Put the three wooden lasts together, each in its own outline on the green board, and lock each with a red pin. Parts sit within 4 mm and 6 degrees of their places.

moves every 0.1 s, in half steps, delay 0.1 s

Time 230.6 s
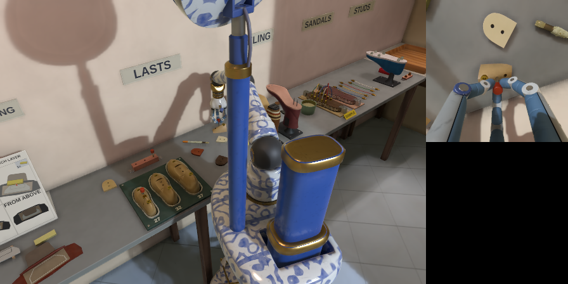C537 R500713586499600500406499534010t500488645i512507646m488507645e526625514

hold
R499502498
R499494498
R499484498
R500478500
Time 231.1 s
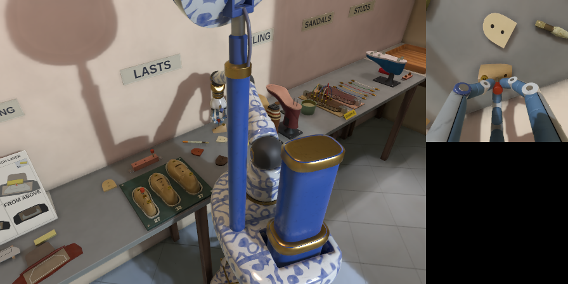C537 R500713586499600499406499534010t500488645i512507646m488507645e526625514

R500484500
hold
hold
hold
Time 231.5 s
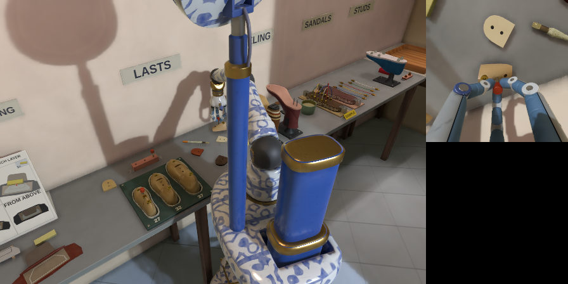C537 R500710586499600500406499534010t500488645i512507646m488507645e526624513

R499484494500502500500
R494468485500506500500
R481464467500508500500
R469468446500512500500
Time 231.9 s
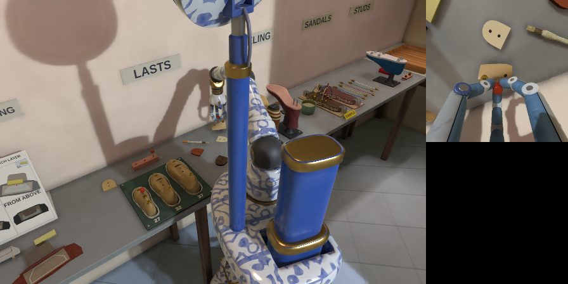C537 R499706584499600500407499536010t500488645i512507646m488507645e526620512

R460472426500516500500
R452478412500520500500
R445482405497526499500
R443484401497528499500
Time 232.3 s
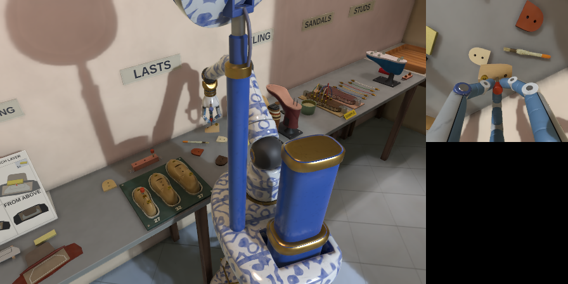C537 R489701567499600501412498548010t500488645i512507646m488507645e523605503

R443486397497530499500t500521487m529486479
R443486397497534499500
R444488399499534498500
R441488398499534498500
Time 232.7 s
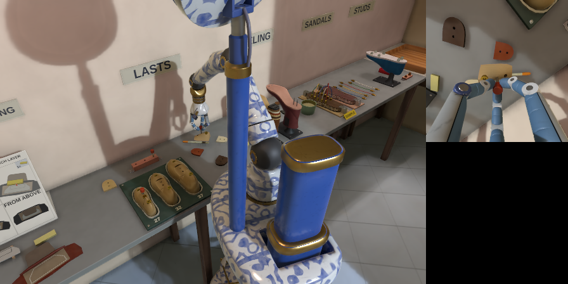C537 R476698545499600500427499568010t500488645i512507646m488507645e516593490

R441486398497536499500
R441486398498536501500
R443486397498536501500
R444486399499536498500
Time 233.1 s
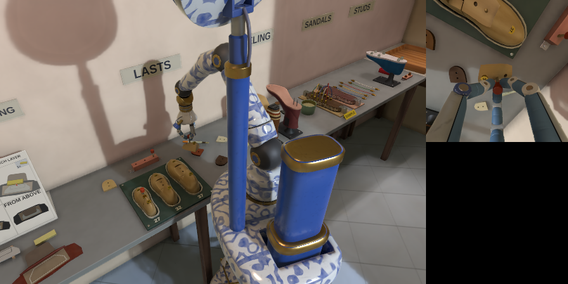C537 R463696522499600500447500585010t500488645i512507646m488507645e510586477

R441486398499534498500
R441488398497532499500
R444488399497530499500
R444488403500528500500
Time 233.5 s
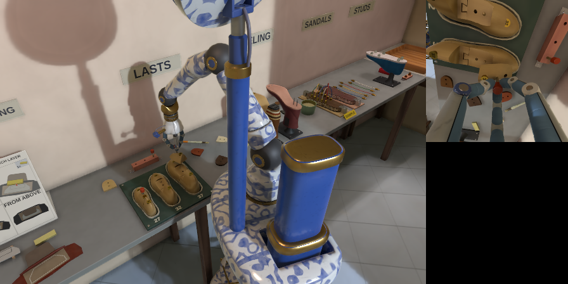C537 R450693500500600499471501596010t500488645i512507646m488507645e504582465

R449492412500524500500
R457498421500520500500
R462506434498514501500
R469510446498510501500
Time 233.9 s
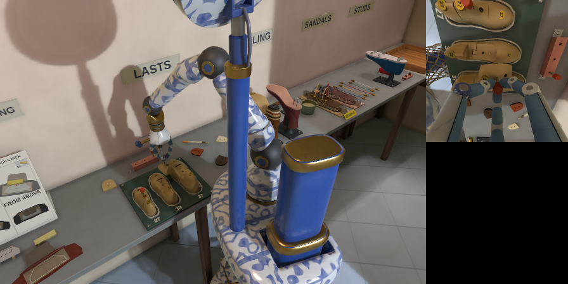C537 R439692481501600500487500599010t500488645i512507646m488507645e500581456

R480518465500508500500
R488522479
R495514491498502501500
hold
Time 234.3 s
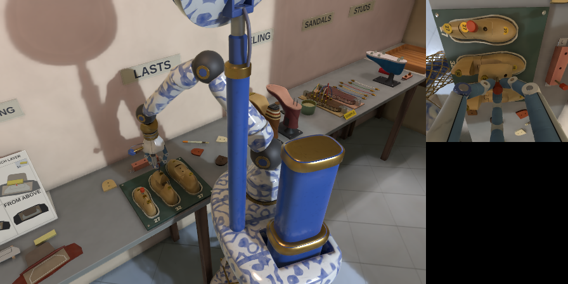C537 R435696474501600500492501600010t500488645i512507646m488507645e495583454

hold
hold
R503500494
R506500487
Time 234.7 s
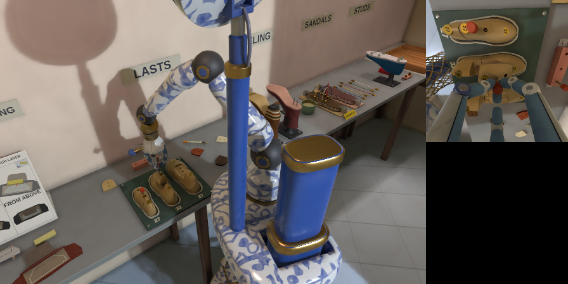C537 R435696474500600499492501600010t500488645i512507646m488507645e495583454

R509502483499502498500
R511506482i470483475m528485479
R509510483497502499500
R508512486
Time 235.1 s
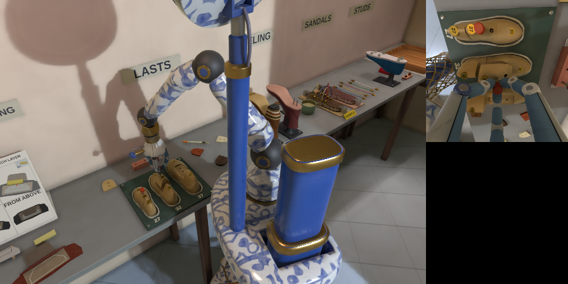C537 R437697470501600498493502600010t500488645i512507646m488507645e496583453

R505514493
R502514496500502500500
R502514499
R500512500
